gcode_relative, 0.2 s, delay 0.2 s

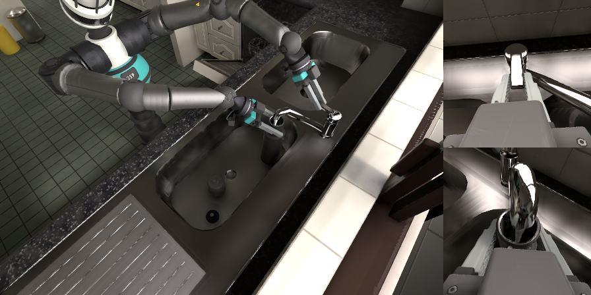R 603 228 229, 66 46 -59, 57 -82 0, 55. L 677 355 287, 68 1 -73, 1 -100 -1, 22. Camera 824 -257 880, -41 37 -83, 74 67 -7

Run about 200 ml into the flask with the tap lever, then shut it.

T1 G91 G1 X0.0 Y0.0 Z0.0 A0.0 B0.0 C0.0 S45.3
T2 G91 G1 X0.0 Y0.0 Z0.0 A0.0 B0.0 C0.0 S15.8
